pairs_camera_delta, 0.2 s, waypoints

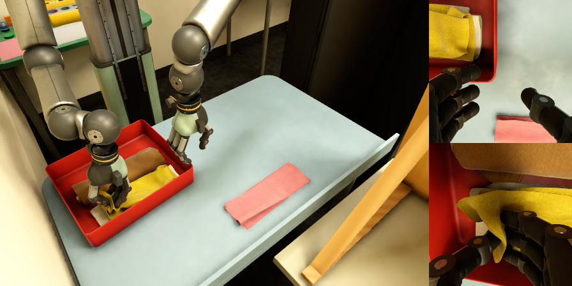R -276 148 774, -15 78 61, 69 -36 63, 1, tips 0 -9 144, 23 9 146, 0 10 147, -23 8 145. L -60 18 818, 1 72 70, 79 -43 43, 44, tips 0 32 145, 23 -30 147, 0 -30 147, -23 -30 147. Base. Camera 714, -2 -71 -70

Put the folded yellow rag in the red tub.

R: position x=+1 y=-8 z=-9 rotation rx=-3.6 ry=-2.8 rz=+4.2 grip=-1 thumb thumb_x=+0 thumb_y=+1 thumb_z=+0 middle middle_x=+0 middle_y=-2 middle_z=-1 ring ring_x=+0 ring_y=-1 ring_z=+0 | L: position x=+48 y=-5 z=+1 rotation rx=+0.5 ry=+0.8 rz=+0.1 grip=+1 thumb thumb_x=+0 thumb_y=+0 thumb_z=+0 index index_x=+0 index_y=-1 index_z=+0 middle middle_x=+0 middle_y=+0 middle_z=+0 ring ring_x=+0 ring_y=+0 ring_z=+0 | base forward=+0 left=+0 turn_left=+0.0
